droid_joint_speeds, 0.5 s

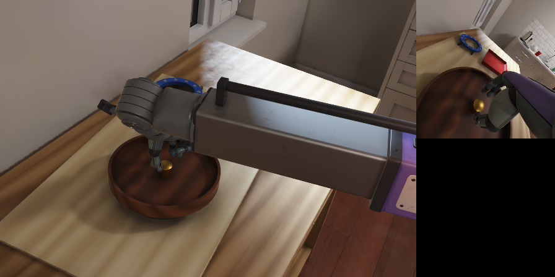R joints 6 88 245 -36 -95 101, 753 -187 871, 1 0 -100, -31 -95 0, 44, tips 15 18 122, 24 77 123, 6 77 123, -8 31 78, -18 33 70. Torso joints 601. Base. Camera 572 487 1484, 12 -77 -62, -97 -23 10

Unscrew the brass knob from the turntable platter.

[0.00, -0.01, 0.013, 0.02, -0.05, 0.06, 0.56, 0.000, 0.008, -0.001, 0.000, -0.007, 0.000, 0.000, -0.004, 0.000, 0.000, 0.000, 0.000, 0.000, 0.000, -0.002, 0.000, 0.000, 0.000, 0.000]
